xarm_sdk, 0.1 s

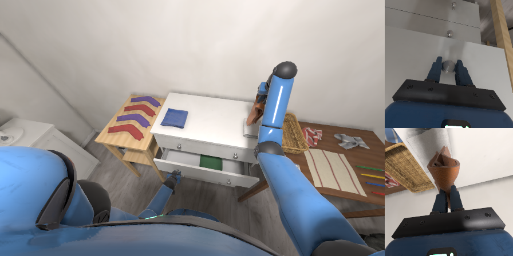R 727 -246 625, 38 -4 -92, 10 99 0, 13. L 424 203 69, 64 1 -77, -1 100 0, 34. Base. Head 11 52. Camera 105 16 1084, 61 12 -78, 20 -98 0
right.set_servo_cartesian([726.8, -245.6, 625.4, -179.8, 22.8, 174.1])
right.set_gripper_position(117)
left.set_servo_cartesian([423.6, 203.2, 68.8, 179.7, 40.0, -179.6])
left.set_gripper_position(309)
base.move(0.0, 0.0, 0.0)
head.move(11.5, 51.6)

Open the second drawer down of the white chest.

right.set_servo_cartesian([726.3, -246.5, 625.6, -180.1, 22.8, 174.2])
right.set_gripper_position(63)
left.set_servo_cartesian([416.3, 199.8, 68.5, 179.8, 40.0, -179.9])
left.set_gripper_position(220)
